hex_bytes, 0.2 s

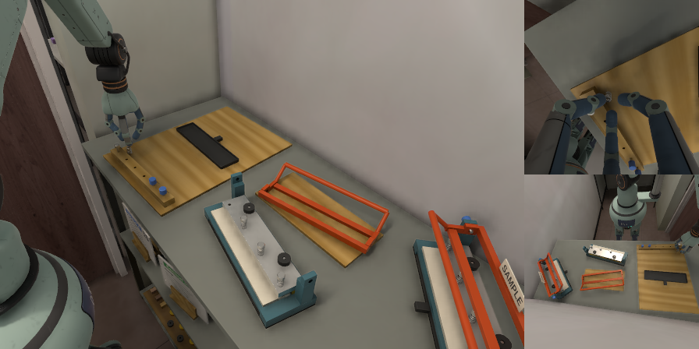R -364 556 843, 0 100 0, 97 0 -22, 21, tips 0 -18 146, 17 9 147, -16 9 147. Base. Camera 614, 2 63 78, 100 -3 0

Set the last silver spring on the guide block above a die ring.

7F98018488008007F2D8F800800800800800800800800800800800800
